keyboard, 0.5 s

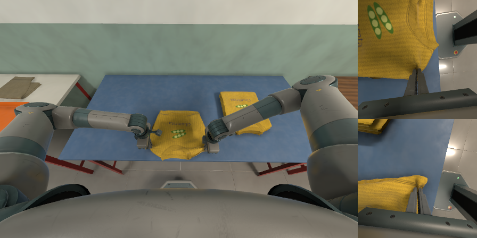R 164 693 254, 0 100 6, 1 6 -100, 5. L -175 693 268, 0 100 0, 1 0 -100, 4. Base. Head 0 56. Camera 716, 0 83 56, 100 0 0

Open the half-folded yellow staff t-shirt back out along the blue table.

R> r30 w13 k3 x5 L> d1 r34 w14 e1 x4
